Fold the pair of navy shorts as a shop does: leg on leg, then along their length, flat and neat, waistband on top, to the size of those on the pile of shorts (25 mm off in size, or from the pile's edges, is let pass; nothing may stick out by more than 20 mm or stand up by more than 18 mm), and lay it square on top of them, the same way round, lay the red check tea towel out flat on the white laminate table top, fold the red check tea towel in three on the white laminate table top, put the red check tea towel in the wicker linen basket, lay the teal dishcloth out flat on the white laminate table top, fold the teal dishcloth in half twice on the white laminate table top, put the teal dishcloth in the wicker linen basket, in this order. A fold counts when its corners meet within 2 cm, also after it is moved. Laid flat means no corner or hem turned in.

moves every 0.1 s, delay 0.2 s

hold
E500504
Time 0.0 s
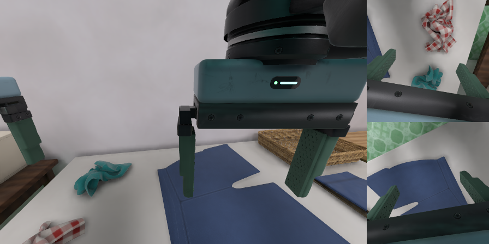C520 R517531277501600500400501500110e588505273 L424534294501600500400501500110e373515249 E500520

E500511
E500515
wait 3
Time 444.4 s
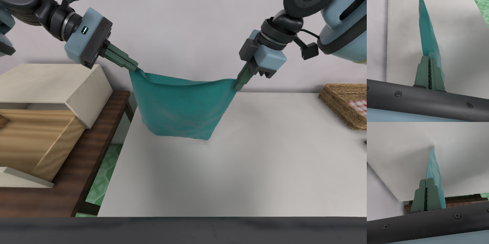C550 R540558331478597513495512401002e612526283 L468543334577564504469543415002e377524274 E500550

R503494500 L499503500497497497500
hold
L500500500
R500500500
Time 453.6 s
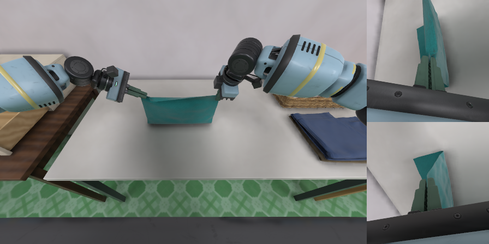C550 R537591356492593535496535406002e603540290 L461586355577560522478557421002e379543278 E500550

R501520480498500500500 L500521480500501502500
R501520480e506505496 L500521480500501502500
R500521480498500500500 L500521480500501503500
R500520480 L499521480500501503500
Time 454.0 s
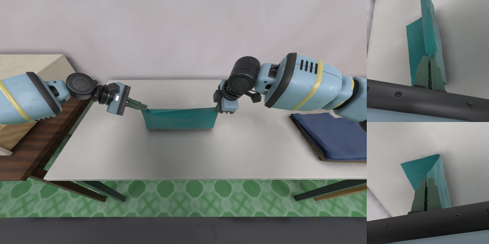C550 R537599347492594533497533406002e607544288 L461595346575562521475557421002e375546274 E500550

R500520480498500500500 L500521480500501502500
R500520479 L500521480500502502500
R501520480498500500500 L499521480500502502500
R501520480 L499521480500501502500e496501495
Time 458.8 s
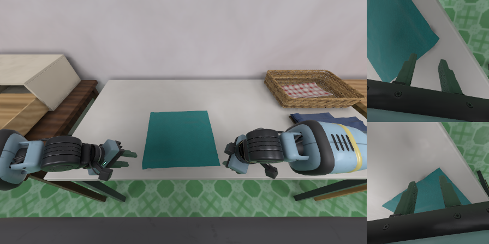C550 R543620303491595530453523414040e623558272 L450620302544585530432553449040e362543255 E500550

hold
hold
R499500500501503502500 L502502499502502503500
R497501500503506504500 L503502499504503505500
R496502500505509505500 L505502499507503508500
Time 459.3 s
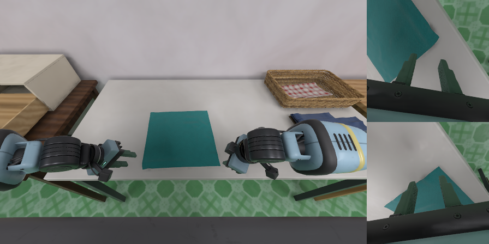C550 R543619302491595530450521416040e623558272 L450619302542585531431552451040e362543255 E500550

R495503500506512507500 L505503500509503510500
R494503500507513508500 L507503500509504511500
R494502500507513508500 L507503500509504511500
R495502500507513508500 L507503499509505511500e514503521
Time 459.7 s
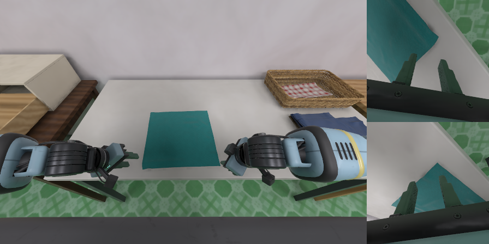C550 R542620303489592537438522425040e623561271 L451620301534586537423548459040e364544260 E500550

R495503500507513508500 L506503500509505511500
R495503499507513507500 L506502500509504511500
R495502499507513507500 L507502499509504511500
R495502500507513508500e495513499 L507502499510504511500
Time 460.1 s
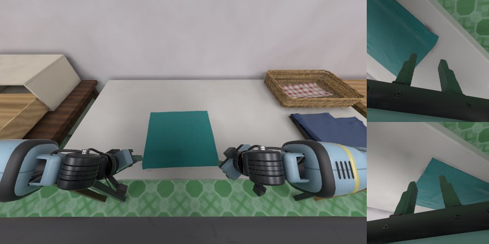C550 R539621303486586549422521441040e623567269 L454622301523585547413540471040e370547269 E500550

R495502500507512508500 L507502499510504511500
R495502500507512508500 L507501500509504511500
R495502499507513508500 L507502500509504512500e526508523
R496502499507513507500 L507502499509504512500e526508522
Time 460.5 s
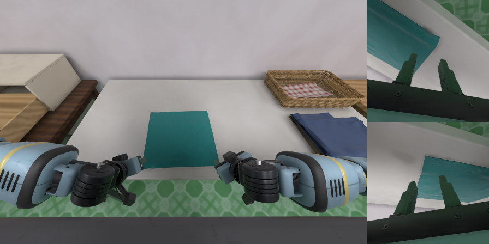C550 R537622303488579560410517460040e621573268 L457622301513580558406528481040e379551277 E500550

R497502500507513507500 L507501499509504511500e525510518
R497502500507513508500 L505500500509504511500e525509515
R497503500507513508500 L504502501510504511500e525510514
R495507501506510506500 L507506501509504509500e526513512
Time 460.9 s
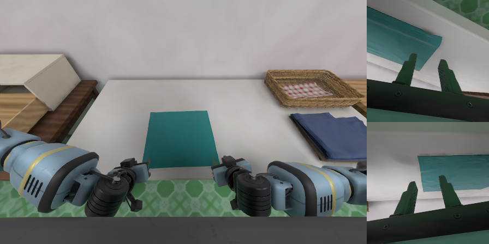C550 R536623302491572569403510477040e617581267 L460623301505574567402516489040e390555286 E500550

R492512501506508505500 L511512502507503507500e526516510
R492516503505504503500 L511516504505502504500
R493517504503501501500 L508517504504501501500e511519500
R496512503 L504511502502500500500e503514498
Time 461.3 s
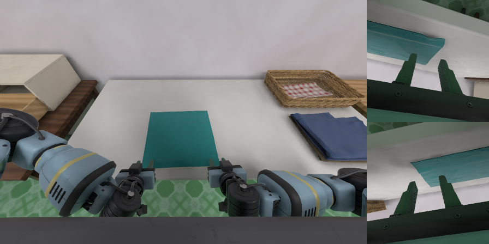C550 R533626303497564577400500496040e611589266 L463626301498564577400501497040e401560291 E500550

L501504501
hold
hold
R499504501 L499504501e497504497
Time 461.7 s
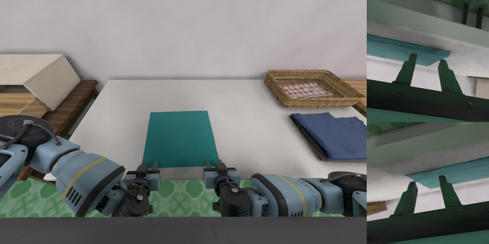C550 R531630304497562579400500497040e609591265 L465630302498561579400500497040e404565291 E500550

R499507501 L499507502e495508495
R499508501500501500500 L499509502e494509494
R499508501 L499508502500501500500e494508494
R499505501 Le496505496
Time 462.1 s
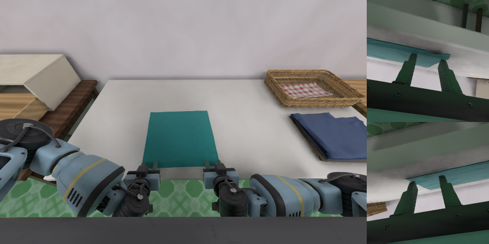C550 R531632304497562579400500497040e609592265 L465632303498561579400500497040e403567290 E500550

L500503500
hold
hold
R499503500499500500495 L501502500499500500495
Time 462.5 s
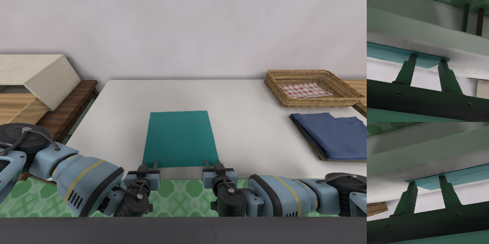C550 R531633305498561579400500498040e608593265 L465633304498561579400500498040e401569288 E500550

R497503500 L502502500
R496503500 L503502500499500500495
R497503499 L503502500
R497503499 L503502500499500500495
R497503500499500500495 L503502500
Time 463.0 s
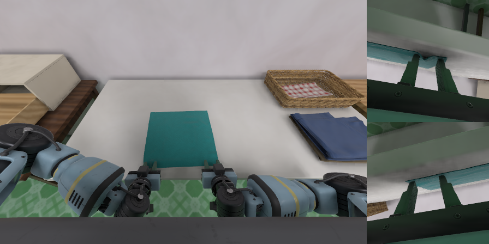C550 R530633305498561579400500498038e607593265 L466633303498561579400500498030e402570289 E500550

R497503500 L503502500499500500495
R497503500499500500495 L503502500
R497503500 L503502500499500500495
R497503500499499499495 L503502500
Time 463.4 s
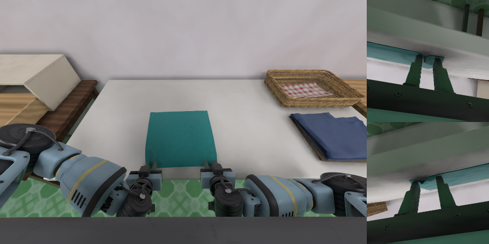C550 R529633305499561579400500498030e606594266 L467633303498561579400500498020e403570289 E500550

R497503500 L503502500500501500495
R497503500499500500495 L503502500
R497503499 L503502500499500500497
R497503499499500500495 L504502500
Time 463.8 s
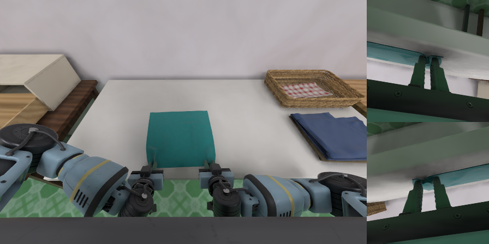C550 R528633305498561579400500498020e605594266 L468633303498561579400500498011e404571289 E500550

L502502499499500500497
R499503500499500500497
hold
R500503500499500500497
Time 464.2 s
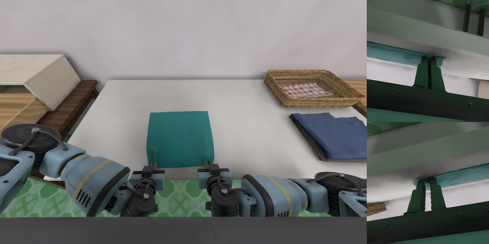C550 R526633305499561579400500498010e604595266 L469633303498561579400500498002e405571289 E500550

hold
L500502500499500500505
hold
hold
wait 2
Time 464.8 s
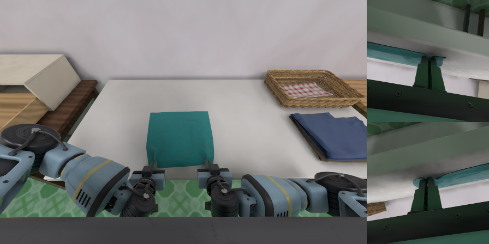C550 R526633305498561579400500498003e604595266 L469633304499561579400500498002e405571289 E500550

R500498503496500500492e501494506 L500496503497500500492
R500491508494500499500e501489510 L500490508494500500500
R500482514492500499500e501485513 L499482514492500500500
R499477517490500500500e500483515 L499477517490500500500
R499476519489500500500e499482517 L499476519489500500500
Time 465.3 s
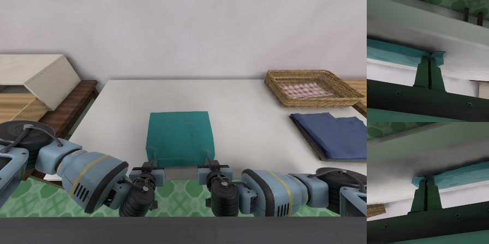C550 R526631307499565576400500498002e604593268 L469631306499566575400500498002e403568290 E500550

R499476520489500500500e498481517 L498477521489500500500
R499478522487500499500 L498479522487500500500
R499480522485500499500 L499480522485499500500e491471500
R499481522484500500500 L499481522484499500500e496472501
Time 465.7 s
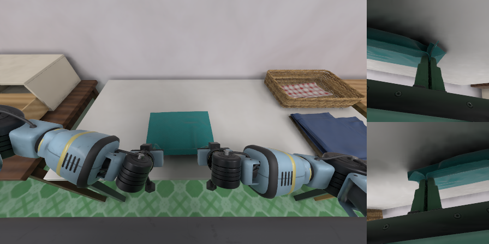C550 R526622314499575566400500498002e603585275 L469622313499575566400500498002e398556291 E500550

R499481522485500500500 L499481523485500499500e497476500
R499482523485500500500 L499482523485500499500
R499484523484500499500 L499484523484500500500
R499487522483500499500 L499488522483500500500
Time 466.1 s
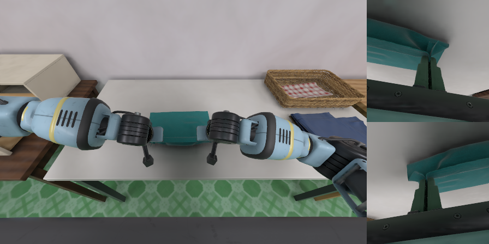C550 R526612325499589545400500498002e600577282 L468612324499589545400500498002e395544290 E500550

R499490521483500500500 L499490521483500499500
R499492521483500500500 L499492520483500499500
R499493520483500499500 L499493520482500500500
R499493520483500499500e475482514 L499494520482500500500
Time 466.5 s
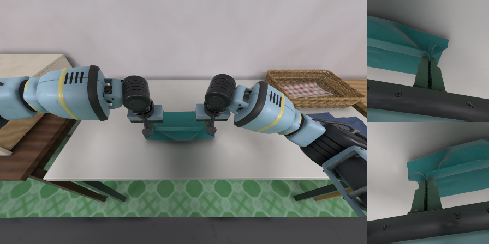C550 R525607334500597524400500498002e593571289 L468607333499597525400500498002e398539292 E500550

R499493519484500500500e475478514 L499493519484500500500
R499494516487500500500e478479511 L499494515487500500500
R500496511490500500500e482484508 L500496511491500499500
R500498506e490491504 L500499506495500500500
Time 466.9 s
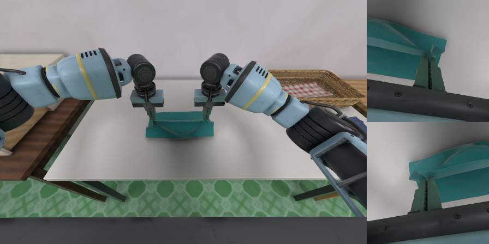C550 R525604343500600496400500498002e583564295 L468604342500600496400500498002e408540296 E500550

hold
hold
hold
hold
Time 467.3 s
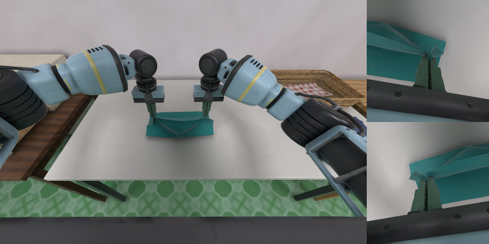C550 R525603346500600490400500498002e578559297 L468603345500599490400500498002e413540298 E500550

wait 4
R500500499 L500500499 B501500500
R500500498 L500500498 B502500500
R500500497 L500500497 B503500500
R501500496499500500500 L500500496 B504501500
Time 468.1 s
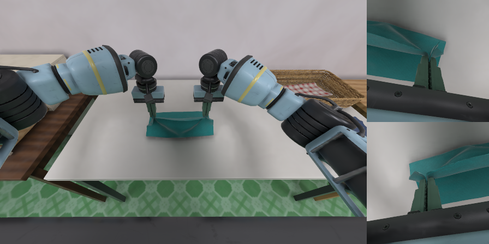C550 R525603346500600490400500498002e578560297 L468603345500599490400500498002e413540298 E500550

R501500494 L500500494 B506501500
R500500493 L500500493 B507500500
R500501493 L500500493 B508500500
R500501492 L501500492 B508500500
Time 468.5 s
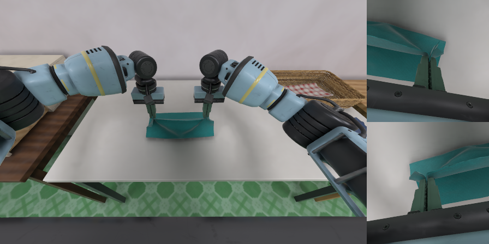C550 R525603344500599490400500498002e579560297 L468603343500599490400500498002e411540298 E500550

R500500490 L500500491 B509500500
R500500489 L500500489e494496498 B510500500
R501500489 L500500489 B512501500
R501500488 L500501488 B513501500
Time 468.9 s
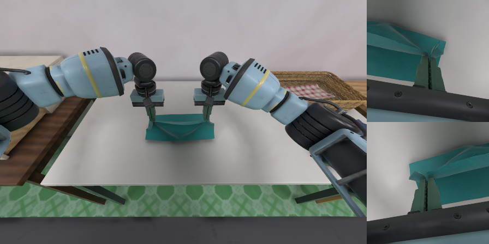C550 R525603340500599490400500498002e582562296 L468603339500599490400500498002e409540297 E500550

R500500488 L500500488 B513500500
R500500487 L501500486 B513500500
R501500485 L502500485 B514501500
R501500485 L501500485 B515501500
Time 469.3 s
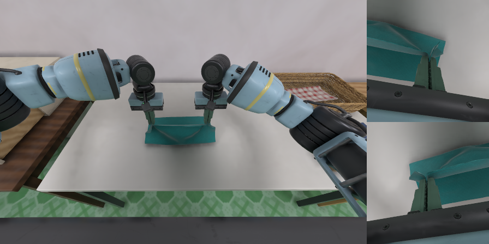C550 R525603335500599490400500498002e585563295 L468603334500599490400500498002e406539296 E500550

R500500485 L499501485 B516500500
R500500484 L500501484 B516500501
R502501484 L501500484499500500500 B516501501
R501501483 L501500483 B517501500
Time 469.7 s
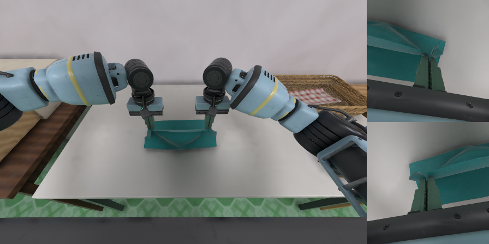C550 R525603328500599490400500498002e588565293 L468603327500599490400500498002e403539294 E500550

R500500483e508500497 L500500483e494496497 B517500500
R501500484 L501501483 B517500500
R502500483 L501500483 B517501500
R500500482 L500500483 B517501500
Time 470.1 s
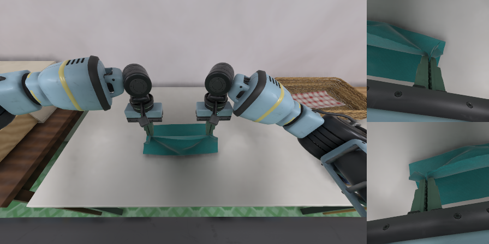C550 R526603321500599490400500498002e591566291 L469603320500599489400500498002e400539293 E500550

R499500483 L500500483 B517501500
R501500484 L501500483 B517500500
R502500484 L501500484 B517500500
R501500484 L501500484 B517500500
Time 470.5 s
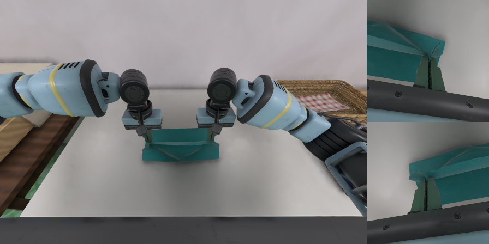C550 R526603313500599490400500498002e594568290 L469603312500599489400500498002e398538292 E500550

R500500484 L500500484 B516501500
R500500484 L500500484 B515501500
R501500485 L501500485 B515501500
R501500485 L501500486e496497498 B515500500
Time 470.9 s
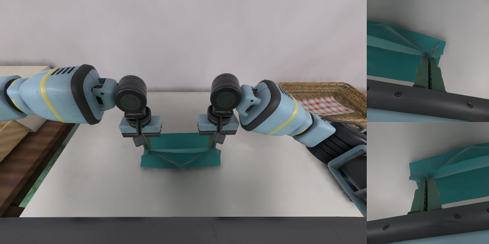C550 R526603306500599489400499498002e596569288 L469603305500599489400500498002e396539290 E500550

R501500486 L500500487e496496498 B514500500
R500500487 L500500487500500500500 B513500500
R500500488 L500500487 B512501500
R500500489 L500500489 B511501500
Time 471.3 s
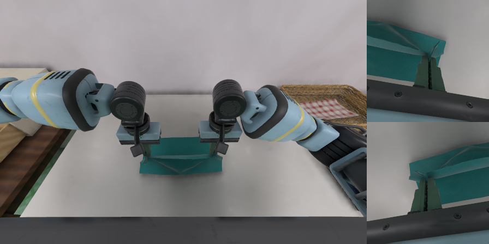C550 R526603301500599489400500498002e597571288 L469603300500599489400500498002e395538291 E500550

R501501490 L501500490 B510500500
R501500490 L501500490 B510500500
R501500491 L501500491 B509500500
R500500493 L500501493 B507500500
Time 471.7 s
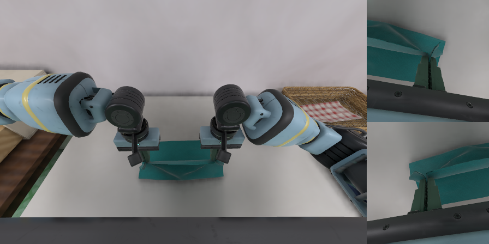C550 R526603295500599489400500498002e598571286 L469603294500599489400500498002e394538289 E500550

R500500494 L500500493 B506500501
R500500494 L500500494 B505501500
R500500496 L500500496 B505501500
R500500497 L500500497
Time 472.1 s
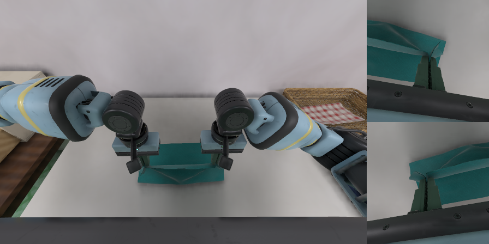C550 R526603292500599489400500498002e599572286 L469603291500599489400500498002e394538289 E500550

L500500498 B502500500
hold
hold
hold
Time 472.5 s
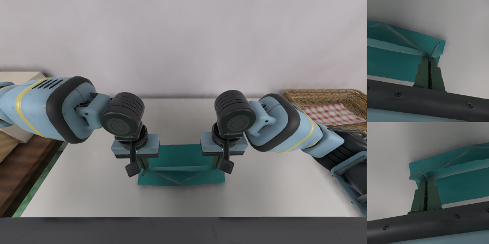C550 R527603290500599489400500498002e599572285 L469603289500599489400500498002e394538289 E500550

hold
hold
hold
hold
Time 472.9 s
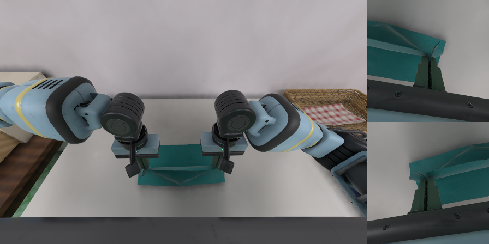C550 R526603290500599489400499498002e599572286 L469603289500599489400500498002e394538289 E500550

R500503503497500500500 L500503504497500500500
R500506507493500500500e500495502 L500506508493500500500
R500509513488500500500e499490505 L499509512488500499500
R500511517485500499500e496489506 L499511516485500499500
R500513517484500499500e493490507 L499513517484500500500
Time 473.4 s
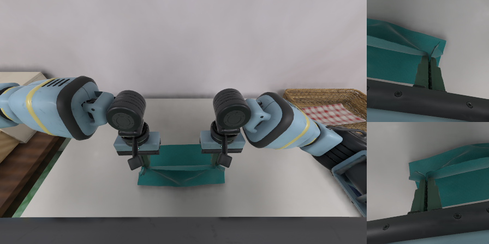C550 R526605292500598482400500498002e599572286 L469605292500598482400500498002e394539290 E500550

R500513517485500499500e490490508 L499514518485500500500
R500514517485500500500e487493509 L499515517485500500500
R499515518485500500500e484493509 L499515518485500499500
R499518518486500499500e480492510 L499518518486500499500
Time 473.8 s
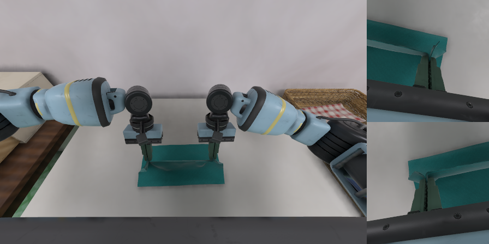C550 R526611300501591459400500498002e596567289 L469611299501591460400500498002e398545292 E500550

R499519519487500499500e476491511 L499519519487500500500
R500520518487500500500e474493510 L499520518487500500500
R500519518487500500500e468500508 L500520518487500500500
R500520518490500499500e466507505 L500521518490500500500
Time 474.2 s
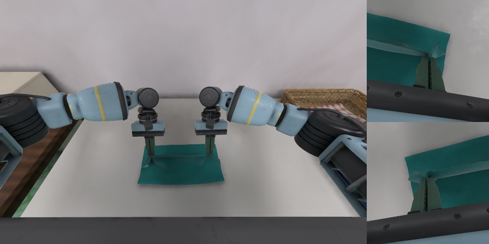C550 R526617307501582442400500498002e587564293 L469617306501582443400500498002e407553295 E500550

R499522517493500499500 L499521517493500500500
R499519514496500500500 L499518514496500500500
R500513510497500500500 L499513510497500500500
R501507505 L499507505
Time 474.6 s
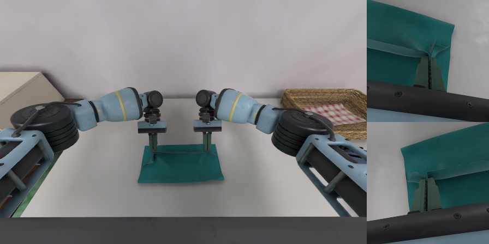C550 R526627315501571429400500498002e573566296 L468627314502571429400500498002e420561297 E500550

hold
R500500500 L500500501
hold
hold
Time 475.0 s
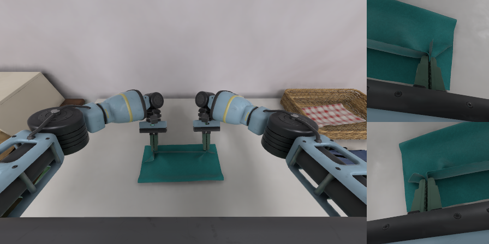C550 R526630317501569428400500498002e566568296 L468630316502569428400500498002e425564297 E500550

R500504505 L500503505
R500507509 L500506509
R499506506 L500506506
hold
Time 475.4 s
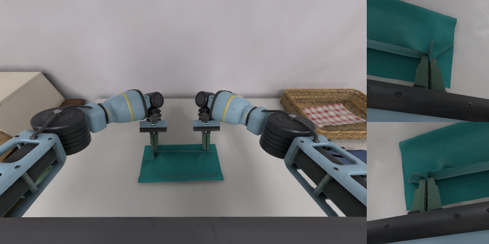C550 R526631319501569428400500498002e565568296 L468631318502570428400500498002e427564298 E500550

R500500500 L499500500
hold
hold
hold
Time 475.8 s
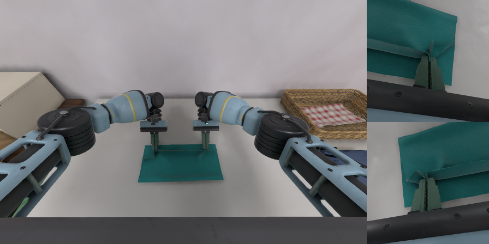C550 R526632320501570428400500498002e561569296 L468632319502570428400500498002e429565298 E500550

R503500500500500500530 L497500500500500500530
R506500500 L494501500
R508500501 L493501500
R508500501 L493500500
R506500500 L494499500
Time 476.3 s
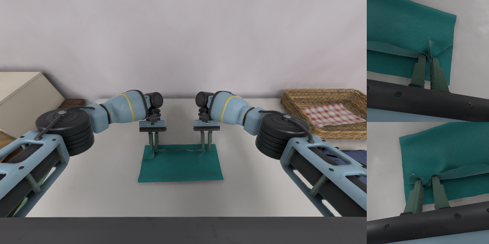C550 R527632320501570428400500498025e563569296 L467632319502570428400500498018e428565297 E500550

hold
R501500500 L499500500
hold
hold
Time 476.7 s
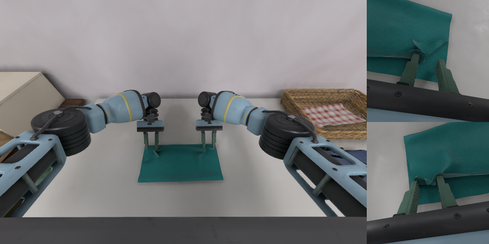C550 R529632320501570428400500498032e565569296 L464632319502570428400500498032e426565297 E500550

hold
R500497504502500500500 L500498505502500500500
R500494510504500500500 L500495510504500500500
R500490514507500500500 L499490514507500500500
R499487515509500500500 L499486515509500501500
